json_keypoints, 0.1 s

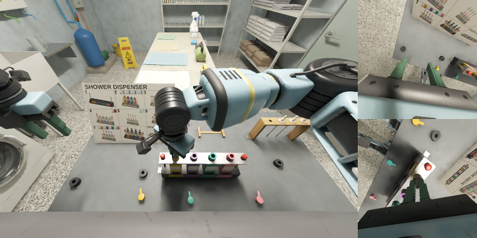R 367 13 954, 1 -1 -100, 65 76 0, 11. L 381 357 1055, 1 -1 -100, 15 -99 1, 52. Base. Head 0 48. Camera 182 0 1334, 67 0 -74, 0 -100 0
{"right": {"points": [366.2, 14.5, 1074.1, 357.3, 1.8, 954.1, 377.2, 25.2, 954.1]}, "left": {"points": [380.0, 357.9, 1174.9, 386.6, 321.5, 1055.2, 375.7, 392.8, 1054.7]}, "base": [0.0, 0.0, 0.000], "head": [-0.001, 0.838]}

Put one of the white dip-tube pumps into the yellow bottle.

{"right": {"points": [366.1, 14.5, 1072.1, 353.4, -2.7, 952.1, 381.0, 29.7, 952.1]}, "left": {"points": [380.2, 358.1, 1175.0, 386.8, 321.6, 1055.3, 375.9, 392.9, 1054.7]}}
